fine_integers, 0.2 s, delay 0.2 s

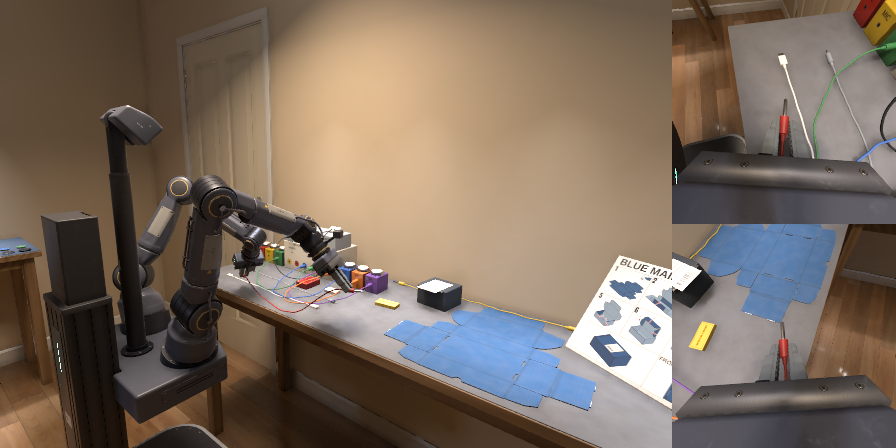R 406 -466 146, 26 -59 -77, -91 -40 0, 12. L 429 78 63, 20 61 -77, 95 -32 0, 12. Base. Camera -456 -1138 560, 75 63 -20, 64 -77 1
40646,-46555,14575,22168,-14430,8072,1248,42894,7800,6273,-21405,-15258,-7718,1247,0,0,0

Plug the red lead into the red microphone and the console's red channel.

44203,-36584,15565,24014,-12145,8728,49,46246,12345,7174,-23114,-13348,-8416,23,0,1,-1
